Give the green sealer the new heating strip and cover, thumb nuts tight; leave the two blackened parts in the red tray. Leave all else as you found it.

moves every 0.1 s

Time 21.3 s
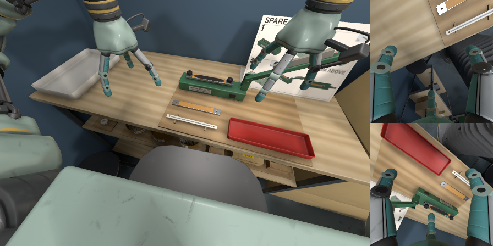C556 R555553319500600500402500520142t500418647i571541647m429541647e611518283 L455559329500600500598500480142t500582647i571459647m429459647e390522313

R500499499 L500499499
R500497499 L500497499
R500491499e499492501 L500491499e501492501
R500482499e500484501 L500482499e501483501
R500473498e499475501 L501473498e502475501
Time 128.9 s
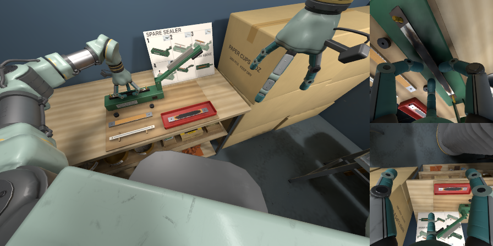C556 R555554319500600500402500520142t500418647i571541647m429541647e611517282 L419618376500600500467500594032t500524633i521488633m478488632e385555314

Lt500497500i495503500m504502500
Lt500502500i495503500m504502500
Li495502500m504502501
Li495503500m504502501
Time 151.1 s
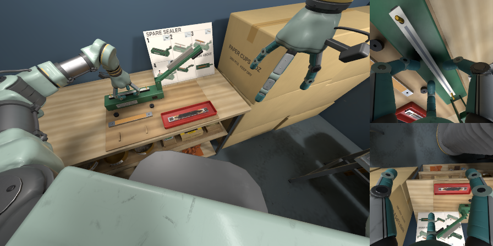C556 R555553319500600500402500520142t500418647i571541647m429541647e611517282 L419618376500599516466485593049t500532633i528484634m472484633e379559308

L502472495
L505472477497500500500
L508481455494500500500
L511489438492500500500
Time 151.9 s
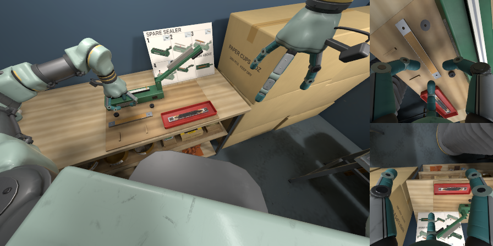C556 R555553319500600500402500520142t500418647i571541647m429541647e611517283 L425611346500600503466497594049t500532633i528484634m472484633e371555299

L505535478496500500500
L502527493
hold
hold
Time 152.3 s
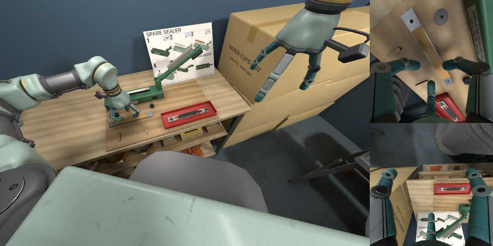C556 R555554319500600500402500520142t500418647i571541647m429541647e611517283 L426620341500600500466500594049t500532633i528484634m472484633e370558297

hold
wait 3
L501499499
hold
hold
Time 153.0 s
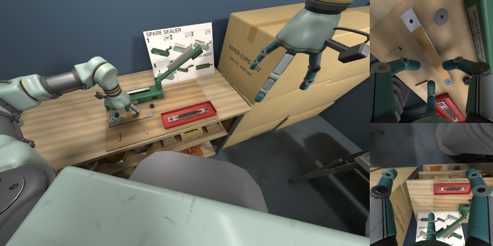C556 R555553319500600500402500520142t500418647i571541647m429541647e611517283 L426621341500600500466500594049t500532633i528484634m472484633e370558297

hold
L499504499
L498511500
L498519500
L499523500
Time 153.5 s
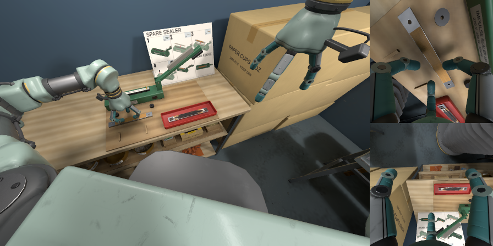C556 R555553319500600500402500520142t500418647i571541647m429541647e611517283 L425624341500600500466500594049t500532633i528484634m472484633e370560297

L500525499
L501523499
L501516498
L501508499
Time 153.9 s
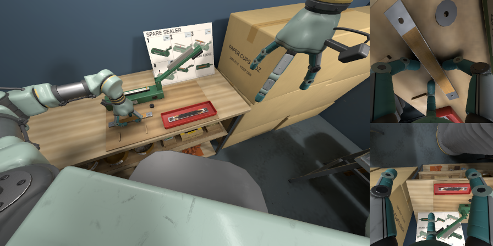C556 R555553319500600500402500520142t500418647i571541647m429541647e611517283 L425633341500600499466500594049t500532633i528484634m472484633e371563297

hold
hold
hold
hold
Lt500492500i493504500m507505500
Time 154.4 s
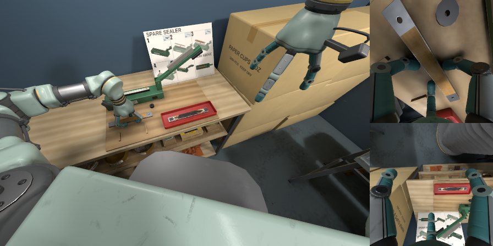C556 R555554319500600500402500520142t500418647i571541647m429541647e611517283 L425633341500600500466500594048t500532633i528484633m472484633e371563298

Lt500499500i499501500m501501500
Lt500498498i496502498m504502498
Lt500495498i493504497m507504497
Lt500494498
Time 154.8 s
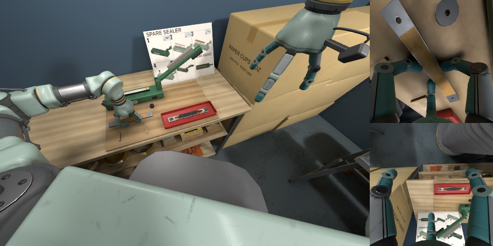C556 R555554319500600500402500520142t500418647i571541647m429541647e611517283 L425634341500600500466500594036t500528632i522487631m478487631e371563297

hold
hold
L501492498t500495498
L500483499i499503499m501503499
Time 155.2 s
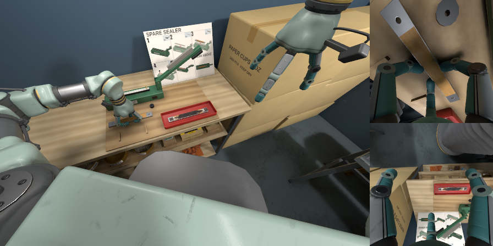C556 R555553319500600500402500520142t500418647i571541647m429541647e611517283 L425633341500600500466500594034t500527632i520487631m480487631e371563297

L500463500
L498447502
L492437512
L483439524
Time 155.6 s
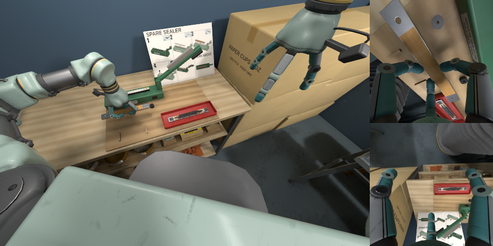C556 R555553319500600500402500520142t500418647i571541647m429541647e611517283 L423615344500600500466500594033t500527632i520487631m480487631e370557297

L473451540
L467465549500500500500
L467477549
L471484542i500504499m500504499
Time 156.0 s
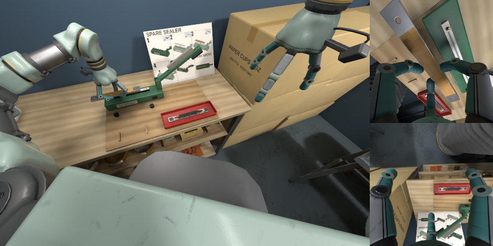C556 R555554319500600500402500520142t500418647i571541647m429541647e611517283 L412604360501600499466501594033t500527632i520487631m480487631e372551301

L482490525
L492494511
hold
hold
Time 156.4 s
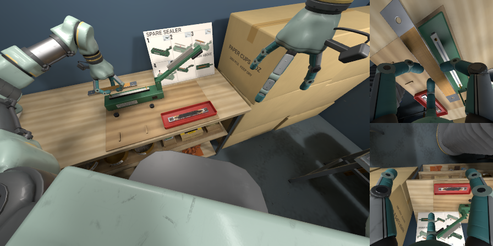C556 R555553319500600500402500520142t500418647i571541647m429541647e611517283 L409602365500600500466500594034t500527632i520487631m480487631e374550303

hold
hold
hold
hold
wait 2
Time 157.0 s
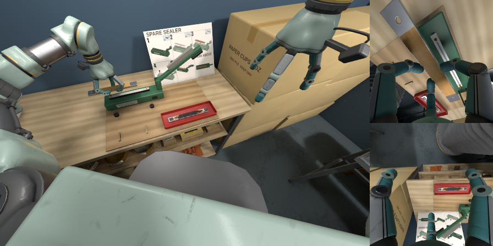C556 R555553319500600500402500520142t500418647i571541647m429541647e611517283 L409602365500600500466500594034t500527632i520487631m480487631e374550303

L509504508
L519510518
L527516527
L529518529
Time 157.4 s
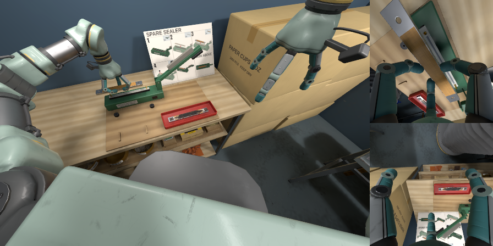C556 R556553319500600500402500520142t500418647i571541647m429541647e611517283 L415606372500600500466500594034t500527632i520487631m480487631e379551309

L522521521
L513522511
L505516503i501504500m500504500
L501507499
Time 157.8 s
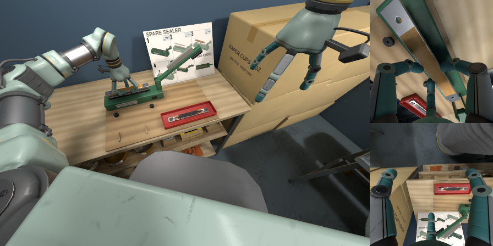C556 R555553319500600500402500520142t500418647i571541647m429541647e611517282 L419613376500600500466500594034t500527632i521487632m480487632e385555314

hold
hold
hold
L501501499
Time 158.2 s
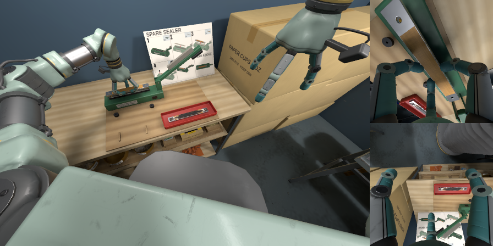C556 R555553319500600500402500520142t500418647i571541647m429541647e611517282 L419614376500600500466500594034t500527632i521487632m480487632e385555314

L501503499
L500504498
L500504498
hold
